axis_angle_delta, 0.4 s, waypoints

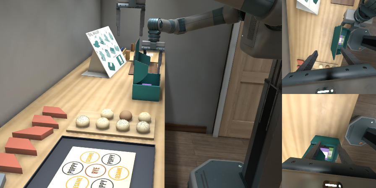R 583 -110 92, 1 22 -98, -100 2 0, 71. L 700 23 315, 0 0 -100, -96 -29 0, 100. Base. Camera 582 1232 489, 4 -93 -37, -100 -6 5

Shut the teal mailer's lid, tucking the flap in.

right position: 0.1 -0.1 -1.3; rotation: -0.90 0.13 0.42 0.6; gripper: 7.1
left position: 2.1 1.5 -1.3; rotation: 0.05 1.00 -0.04 0.1
base: 0.0 0.0 0.0
